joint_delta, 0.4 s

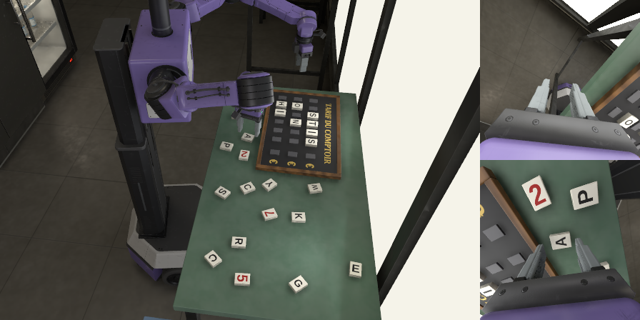R joints 115 26 53 129 -68 -66 48, 332 -70 864, 0 0 -100, -90 43 0, 58. L joints 101 47 63 77 76 87 12, 588 324 883, 0 0 -100, 20 -98 0, 41. Torso joints 740. Base. Camera 236 -1225 1896, 4 70 -72, 100 -5 1

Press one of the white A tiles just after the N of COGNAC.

R500497497504493503508500 B500500500
